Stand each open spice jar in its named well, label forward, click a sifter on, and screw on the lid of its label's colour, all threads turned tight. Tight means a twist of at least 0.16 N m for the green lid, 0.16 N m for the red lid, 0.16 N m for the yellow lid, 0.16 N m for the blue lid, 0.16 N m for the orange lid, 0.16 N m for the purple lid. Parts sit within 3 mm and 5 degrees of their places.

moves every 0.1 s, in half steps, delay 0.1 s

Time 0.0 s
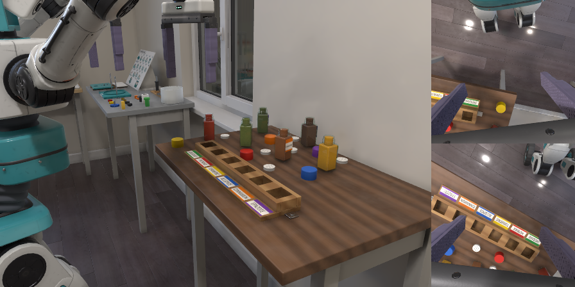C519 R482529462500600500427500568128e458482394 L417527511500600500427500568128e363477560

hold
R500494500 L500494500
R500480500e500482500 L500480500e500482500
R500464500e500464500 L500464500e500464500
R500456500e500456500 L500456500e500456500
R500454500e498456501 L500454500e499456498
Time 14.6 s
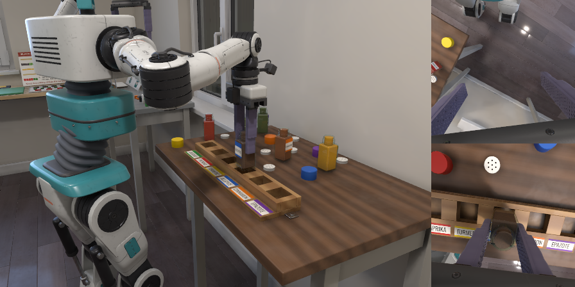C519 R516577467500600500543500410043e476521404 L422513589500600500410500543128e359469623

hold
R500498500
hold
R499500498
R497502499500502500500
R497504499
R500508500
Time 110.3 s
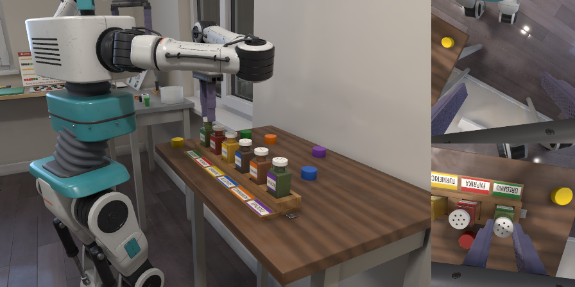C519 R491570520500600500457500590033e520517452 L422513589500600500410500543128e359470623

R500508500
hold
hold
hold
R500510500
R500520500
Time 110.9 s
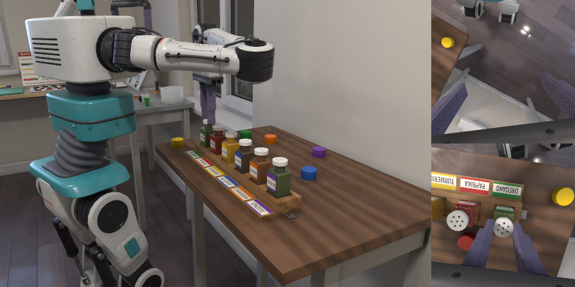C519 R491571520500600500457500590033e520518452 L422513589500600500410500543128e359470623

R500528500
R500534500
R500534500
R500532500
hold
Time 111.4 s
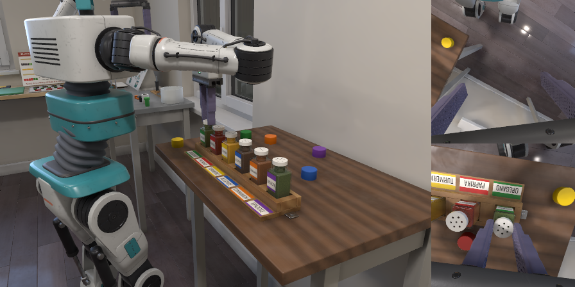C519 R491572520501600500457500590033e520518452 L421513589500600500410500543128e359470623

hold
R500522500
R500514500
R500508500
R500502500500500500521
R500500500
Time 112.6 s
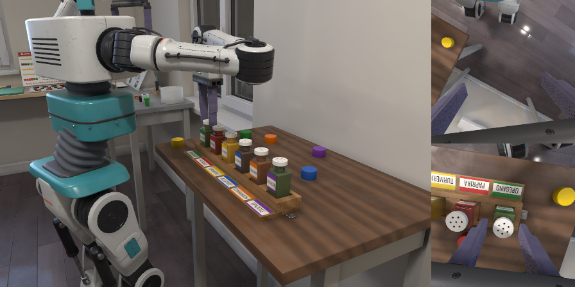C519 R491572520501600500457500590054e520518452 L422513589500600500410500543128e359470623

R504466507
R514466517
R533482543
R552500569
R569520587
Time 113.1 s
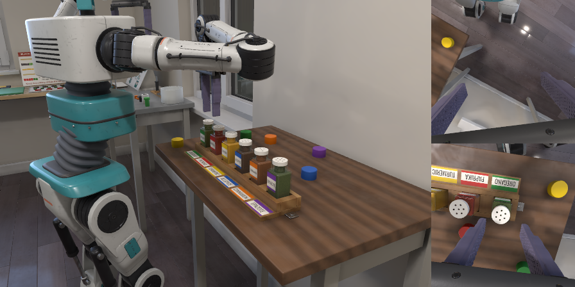C519 R497565527500600500457500590060e522518461 L422513589500600500410500543128e359470623

R575534597501500502500
R576548598
R578556597e499514572
R572558592
R564552580502500496500
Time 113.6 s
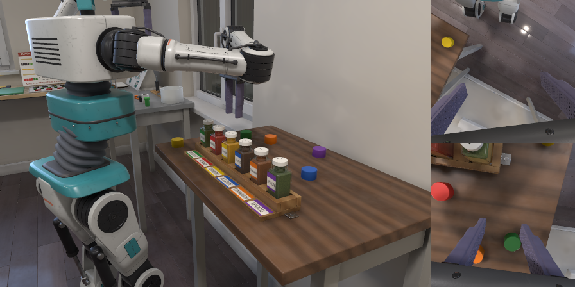C519 R515575550498600499457500590060e523522477 L422513589500600500410500543128e359469623

R545536554
R524518530
R510506512
hold
hold
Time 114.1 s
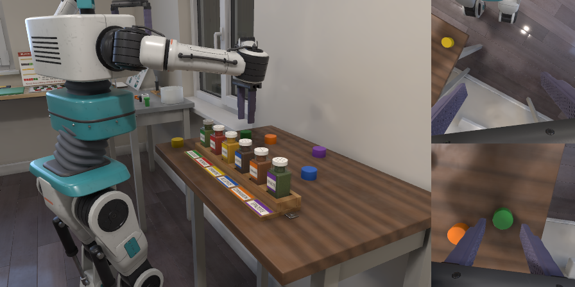C519 R525583563499600500457500590060e522524489 L422513589500600500410500543128e359469623

hold
hold
R498502501
R498514501
R500528500
R499550498
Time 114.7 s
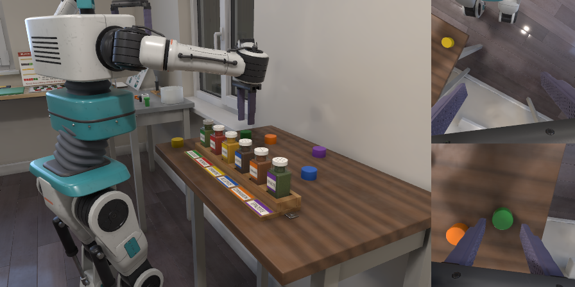C519 R525585563500600500457500590060e522524488 L422513589500600500410500543128e359469623

R499564498
R500552500
R500532500500500500476
R500516500
hold
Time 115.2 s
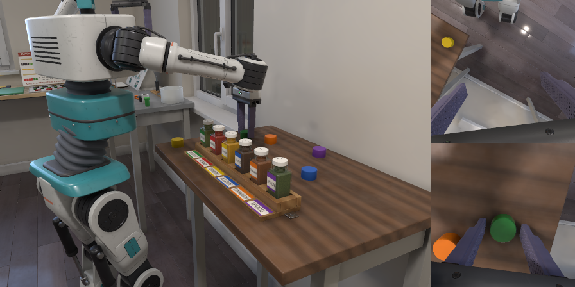C519 R525598563500600500457500590060e521529488 L422513589500600500410500543128e359469623

hold
R500500500
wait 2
R493492493500494500500
R485478481500486500500
R466450455500466500500
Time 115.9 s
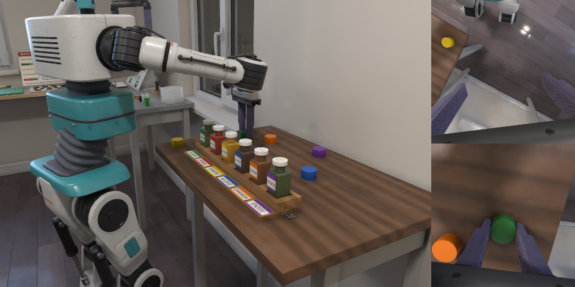C519 R524597562500600500455500589042e521530487 L422513589500600500410500543128e359469623

R445424431500446500500
R431404413500434500500
R424396406498426501500
R422402403497422502500
R425414403495424503500
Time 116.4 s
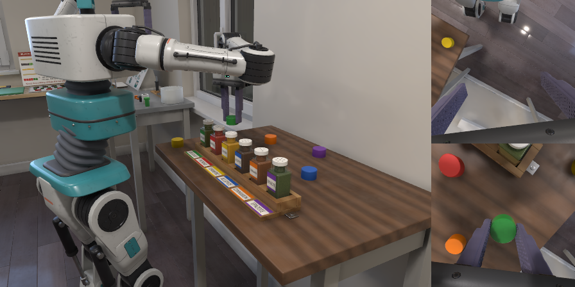C519 R509576544501600502417500556042e523521470 L422513589500600500410500543128e359469623

R429450410497430502500
R439486421497438502500
R457510445497458502500
R477520472498478501500
R491516489498490501500
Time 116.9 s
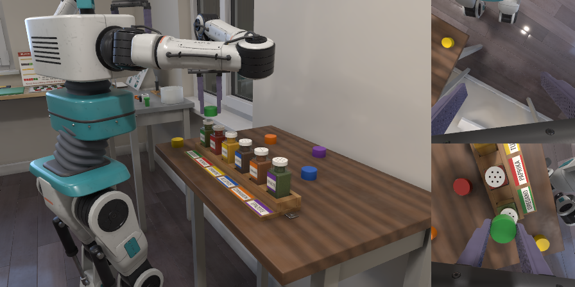C519 R492565522501600501400501500042e521516454 L422513589500600500410500543128e359469623

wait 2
R500500500
hold
R499502498
R499504498
R499506498
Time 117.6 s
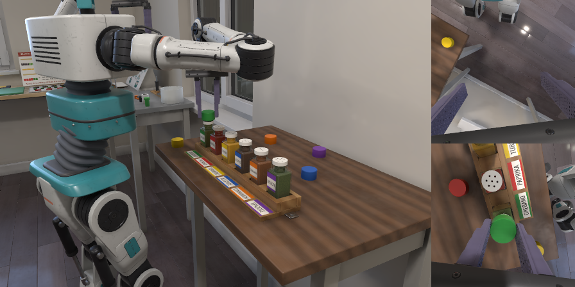C519 R491567520500600500400500495042e520516453 L422513589500600500410500543128e359469623

R502508499
R502510499
R500510500
hold
hold
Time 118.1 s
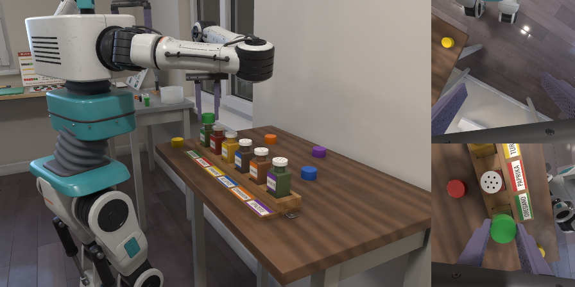C519 R491570520500600500400500495042e520517452 L422513589500600500410500543128e359469623

hold
R500508500
R500514500
R500516500
R500514500500504500500
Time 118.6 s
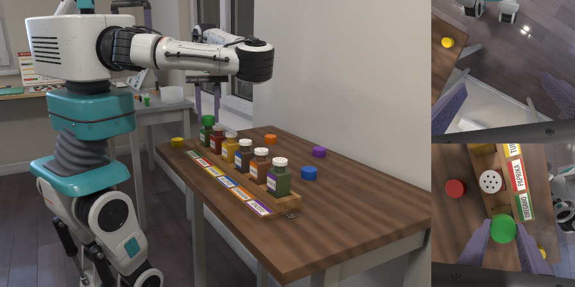C519 R491572520500600500400500495042e520518452 L422513589500600500410500543128e359469623

R500510500500530500500
R500504500500558500500
R500504500500584500500
R500504500500604500500e501494497
R500504500500610500500
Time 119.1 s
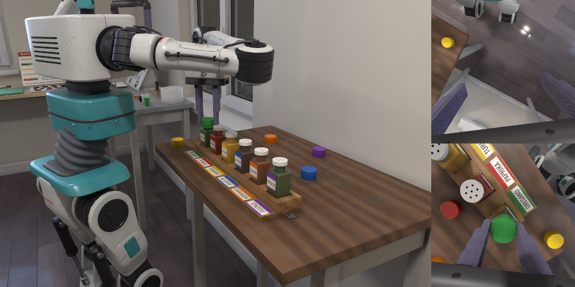C519 R491573520500600500410500544042e520519452 L422513589500600500410500543128e359469623

R500504500500612500500
R498504501500612500500
R498504501500612500500
R498504501500612500500
R498504501500612500500
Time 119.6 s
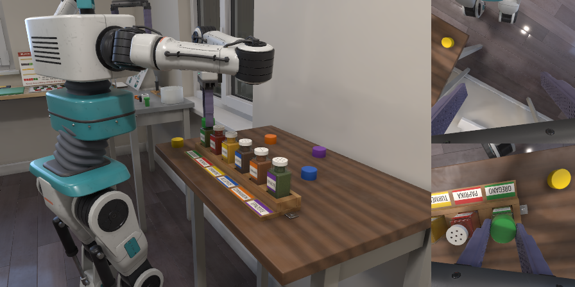C519 R491573520500600500495500600042e520518452 L422513589500600500410500543128e359469623

R498504501502612499500e500496493
R498504501503612501500
R500506500501612502500
R498504501500612500500
R498504501500612500500
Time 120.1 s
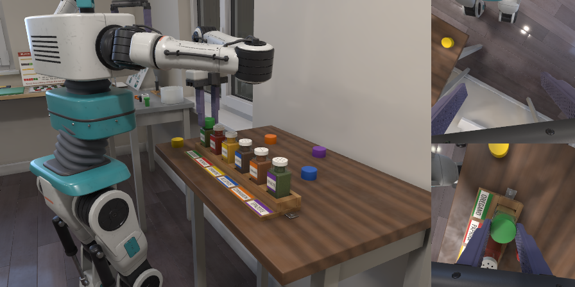C519 R491573520500600500585500553042e520518451 L422513589500600500410500543128e359469623

R498504501500610500500
R500504500500612500500e501496497
R501504502500612500500
R501504502500612500500
R501504502500612500500
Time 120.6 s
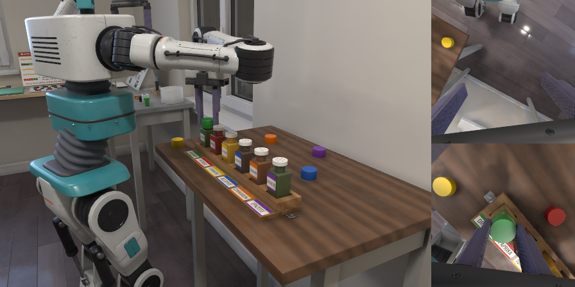C519 R491574520500600500587500451042e520518451 L422513589500600500410500543128e359469623

R500504500500612500500
R500504500500612500500
R500504500500610500500e499496496
R500504500500610500500
R500504500500612500500
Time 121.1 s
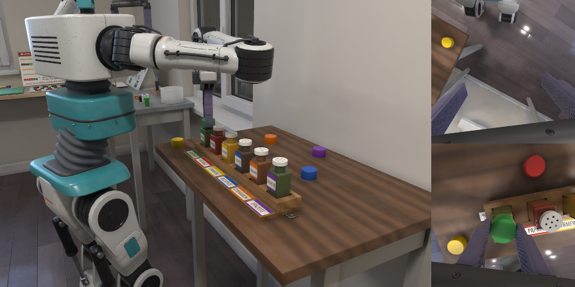C519 R491574520500600500501500400042e520518451 L422513589500600500410500543128e359469623

R500504500500610500500
R500504500500594500500
R502504499500572500510
R502504499500542500507
hold
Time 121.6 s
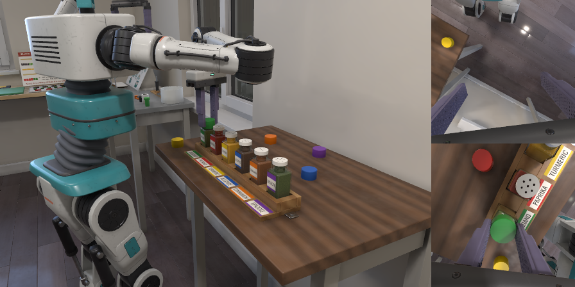C519 R491574520500600500426500433042e520518451 L422513589500600500410500543128e359469623

hold
hold
R500502500500500500500
R498500501500496500500
R500500500500474500500
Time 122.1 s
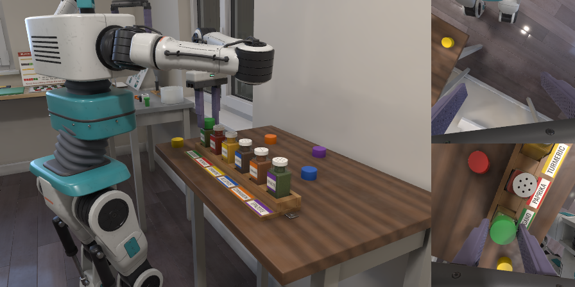C519 R491574520500600500424500435049e520518451 L422513589500600500410500543128e359469623

R500500500500446500500e501492494
R500500500500424500500
R500498500500408500500
R500500500500402500500
R500500500500400500500
